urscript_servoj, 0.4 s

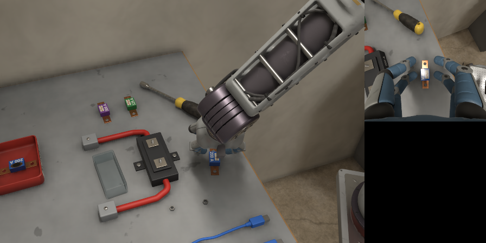R joints -14 11 132 -46 47 -143, 707 -39 52, 12 -52 -85, -98 -21 0, 36, tips 18 -26 147, 18 26 147, -18 26 147, -18 -26 147. Torso joints 307. Base. Camera 643 572 715, 16 -69 -70, -97 -23 0
servoj([-0.2422, 0.1973, 2.3118, -0.8039, 0.8265, -2.4975])
rq_move(182)
set_thumb([0.018, -0.026, 0.147])
set_index([0.018, 0.026, 0.147])
set_middle([-0.018, 0.026, 0.147])
set_ring([-0.018, -0.026, 0.147])
set_torso([0.307])
set_base([0.000, 0.000, 0.0000])

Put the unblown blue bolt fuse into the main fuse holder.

servoj([-0.2418, 0.2527, 2.3365, -0.8676, 0.7674, -2.4175])
set_middle([-0.018, 0.027, 0.147])
set_ring([-0.018, -0.027, 0.147])
set_base([0.000, 0.000, -0.0001])
